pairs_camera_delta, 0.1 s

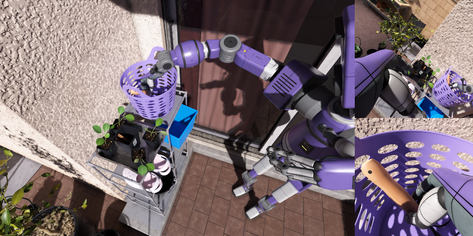R -159 -134 976, -8 85 52, -77 -39 51, 17, tips 15 31 124, 21 62 125, 4 63 125, -13 61 121. L 250 47 377, -20 -39 90, 90 -43 2, 96, tips 15 12 123, 21 -106 124, 4 -106 125, -13 -107 122. Camera 1826, -5 -59 -80

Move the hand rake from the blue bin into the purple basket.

R: position x=+0 y=+12 z=+15 rotation rx=+1.6 ry=+1.0 rz=-0.8 grip=-15 thumb thumb_x=+1 thumb_y=+17 thumb_z=-6 index index_x=-1 index_y=-10 index_z=-3 middle middle_x=+0 middle_y=-5 middle_z=-2 ring ring_x=+0 ring_y=-2 ring_z=-1 | L: position x=+0 y=+1 z=+0 rotation rx=+0.0 ry=+0.1 rz=+0.0
